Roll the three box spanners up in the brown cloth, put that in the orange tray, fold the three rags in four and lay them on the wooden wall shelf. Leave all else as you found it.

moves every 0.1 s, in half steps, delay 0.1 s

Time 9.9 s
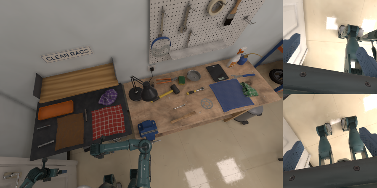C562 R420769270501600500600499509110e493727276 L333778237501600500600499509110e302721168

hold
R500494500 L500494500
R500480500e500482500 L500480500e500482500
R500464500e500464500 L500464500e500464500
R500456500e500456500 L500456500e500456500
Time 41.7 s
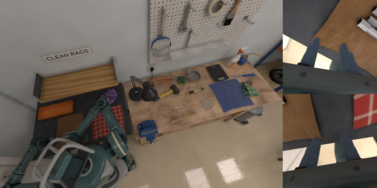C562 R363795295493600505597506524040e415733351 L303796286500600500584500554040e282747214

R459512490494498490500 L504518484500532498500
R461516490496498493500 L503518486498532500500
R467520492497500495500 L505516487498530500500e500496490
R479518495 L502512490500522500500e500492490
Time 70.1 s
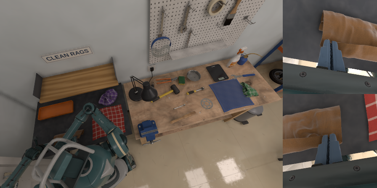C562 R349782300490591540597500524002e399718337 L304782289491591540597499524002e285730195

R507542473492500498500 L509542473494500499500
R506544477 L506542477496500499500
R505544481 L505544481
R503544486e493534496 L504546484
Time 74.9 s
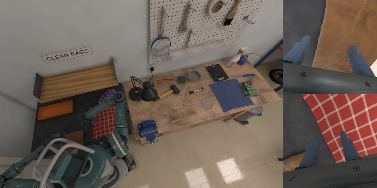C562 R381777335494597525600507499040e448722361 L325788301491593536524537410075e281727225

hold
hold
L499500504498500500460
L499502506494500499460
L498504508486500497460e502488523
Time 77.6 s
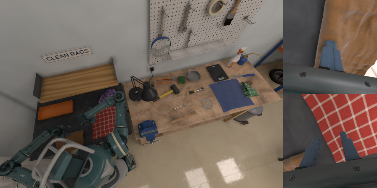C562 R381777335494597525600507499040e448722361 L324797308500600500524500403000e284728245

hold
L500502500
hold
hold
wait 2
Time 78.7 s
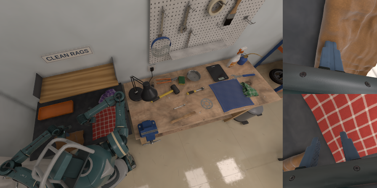C562 R381777335494597525600507499040e448722361 L324798308500600500524500403000e284729245

L500504500
L500506500
hold
L500500500
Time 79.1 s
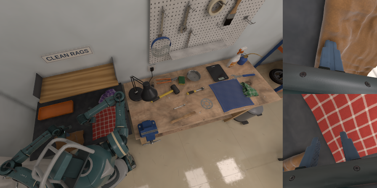C562 R381777335494597525600507499040e448722361 L324799308500600500524500403000e284729245

hold
hold
hold
hold
hold
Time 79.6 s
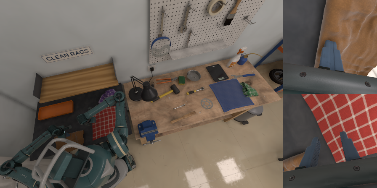C562 R381777335494597525600507499040e448722361 L324799308500600500524500403000e284729245

hold
L500502502
L499502504
L499502506
L498504508
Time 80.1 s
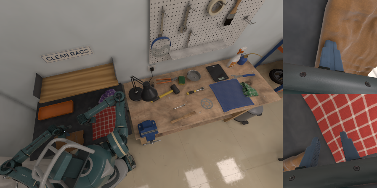C562 R381777335494597525600507499040e448722361 L324799308500600500524500403000e284729245

L498504508
L499504506
L496504507
L496504507498498500500
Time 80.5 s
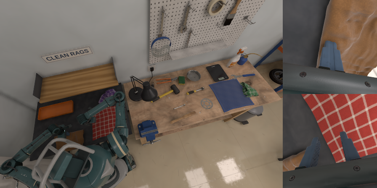C562 R381777335494597525600507499040e448722361 L323799310500600500524500403000e285729246

L498502508
L498502508
L496504507
L496504507
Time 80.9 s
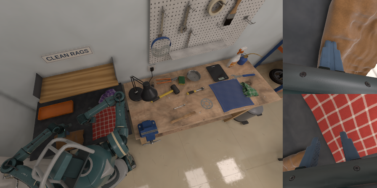C562 R381777335494597525600507499040e448722361 L323799311500600499524499403000e285729248

L498504508
L498502508
L498502508
L498504508
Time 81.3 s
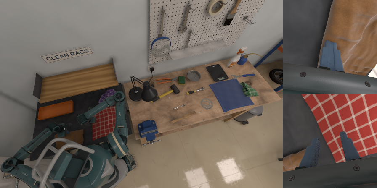C562 R381777335494597525600507499040e448722361 L323799313500600499525499403000e286729249

L496504507
L496502507
L498502508
L498504508
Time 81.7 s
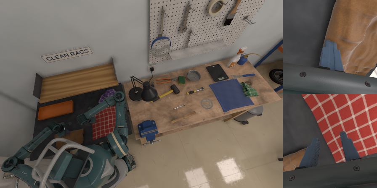C562 R381777335494597525600507499040e448722361 L322799314500600499525499403000e286730250

L499504506
hold
hold
hold
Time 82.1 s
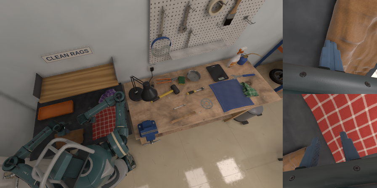C562 R381777335494597525600507499040e448722361 L322799315500600500525499403000e286730251

L500498500
L500492500
L500486498501502502500
L501480494
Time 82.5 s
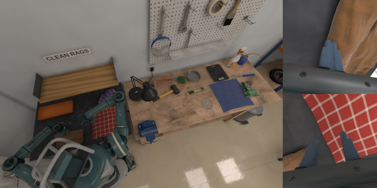C562 R381777335494597525600507499040e448722361 L322798315500600500524500403000e286729251

L504484484
L506492477
L507496473
L507498471
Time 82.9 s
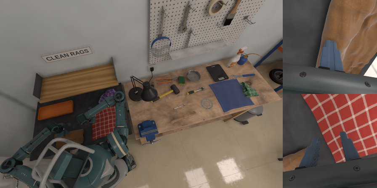C562 R381777335494597525600507499040e448722361 L323795311499600500524500403000e285728248

L506506477
L503514486
L501516494
L500512498
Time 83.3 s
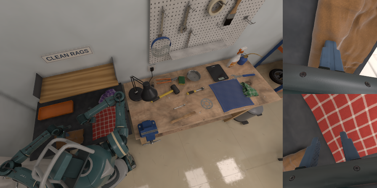C562 R381777335494597525600507499040e448722361 L324797307499600500524500403000e284729245

hold
L500502500
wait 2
L500502500
L500504500
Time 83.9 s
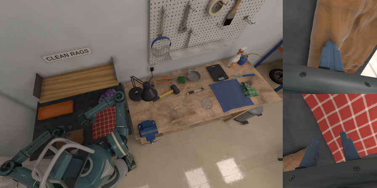C562 R381777335494597525600507499040e448722361 L324798307499600500524500403000e284729245

L500504500
L500504500
L500506500
L500506500
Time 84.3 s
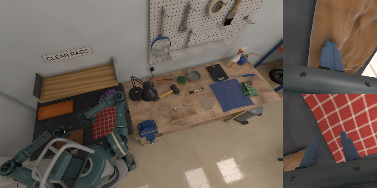C562 R381777335494597525600507499040e448722361 L324799307499600500524500403000e284730245

L500506500500500498500
L500506500
L500506500
L500506500
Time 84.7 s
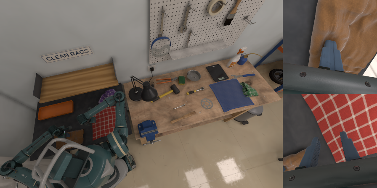C562 R381777335494597525600507499040e448722361 L324800307500600500524500403000e284730245

L500506500
L500506500
L500508500
L500500500
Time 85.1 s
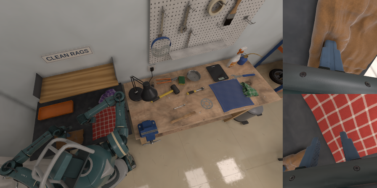C562 R381777335494597525600507499040e448722361 L324801307500600500524500403000e284731245

hold
hold
hold
hold
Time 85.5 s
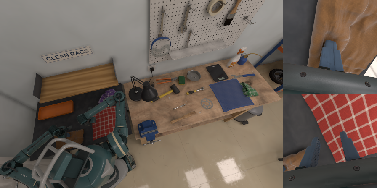C562 R381777335494597525600507499040e448722361 L324801307500600500524500403000e284731245

hold
hold
L499502504
L498502508
L498502508
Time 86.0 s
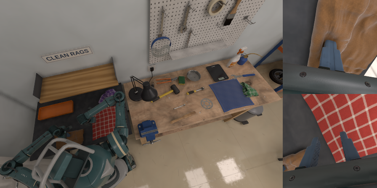C562 R381777335494597525600507499040e448722361 L324801308500600500524500403000e284731245

L498502508
L498502508
L498502508
L498502508
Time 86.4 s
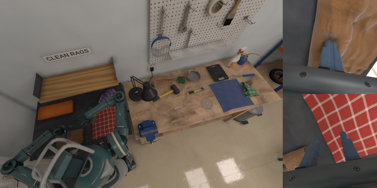C562 R381777335494597525600507499040e448722361 L323801309500600500524500403000e285731246

L498502508
L498502508
L498502508
L498502508
